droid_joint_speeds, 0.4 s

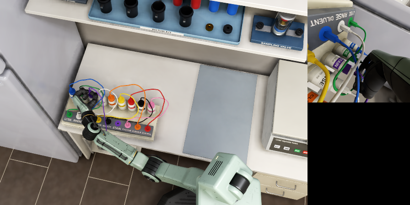R joints -64 38 70 -60 -52 -27, 595 607 923, 93 -29 -21, 30 95 -2, 0, tips 23 41 128, 25 68 130, 8 54 76, -14 51 67. Torso joints 499. Base. Camera -177 210 2530, 41 4 -91, 6 -100 -2

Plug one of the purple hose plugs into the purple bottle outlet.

[0.00, 0.00, -0.03, 0.01, 0.00, 0.00, 1.00, 0.000, 0.000, 0.000, 0.000, 0.000, 0.000, 0.000, 0.000, 0.000, 0.000, 0.000, 0.000, 0.000, 0.000, 0.000, 0.000]
